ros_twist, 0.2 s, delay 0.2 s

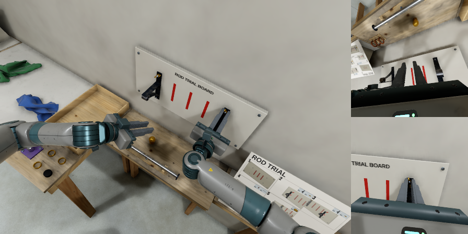R 776 -68 379, 100 6 0, 5 -100 -5, 12. L 586 155 287, 81 -25 -53, 30 96 0, 25. Base. Camera 231 -115 951, 56 25 -79, 56 -82 14

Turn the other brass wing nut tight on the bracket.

right_twist: {linear: {x: -0.002, y: -0.005, z: 0.000}, angular: {x: 1.98, y: 0.09, z: 0.00}}
right_gripper: {position: 0.007}
left_twist: {linear: {x: 0.000, y: 0.000, z: 0.000}, angular: {x: 0.00, y: 0.00, z: 0.00}}
left_gripper: {position: 0.025}
cmd_vel: {linear: {x: 0.000, y: 0.000}, angular: {z: 0.00}}
